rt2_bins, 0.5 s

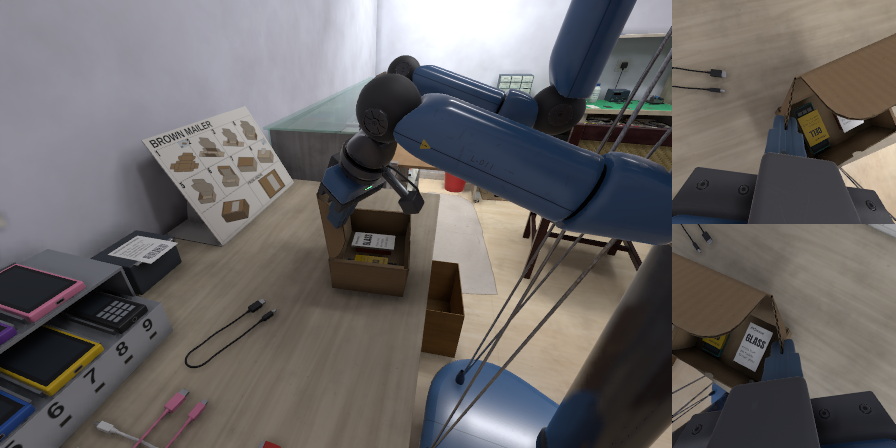R 487 -129 999, 31 37 -87, 70 -72 -6, 2. L 448 131 1001, 42 -27 -87, -43 -90 7, 2. Base. Camera 266 567 1266, 34 -79 -51, -93 -37 -3

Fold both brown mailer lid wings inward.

0 119 140 128 120 125 61 255 124 116 129 138 128 195 255 128 128 128
